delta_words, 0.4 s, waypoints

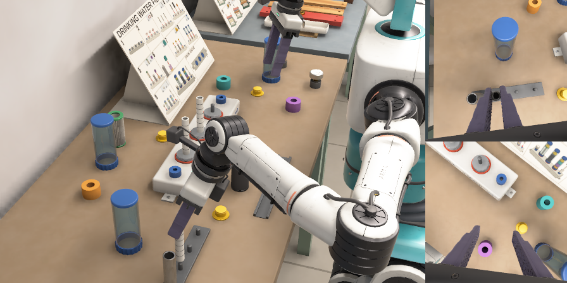R 169 808 1574, -21 98 -4, -21 0 98, 67. L -67 825 916, -36 93 12, 31 0 95, 17. Base. Camera 1807, 0 56 83, 100 0 0

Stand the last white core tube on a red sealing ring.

R right 0 tipaway 0 L right 17 up 66 away 49 tipaway 0 close 17 B500500500
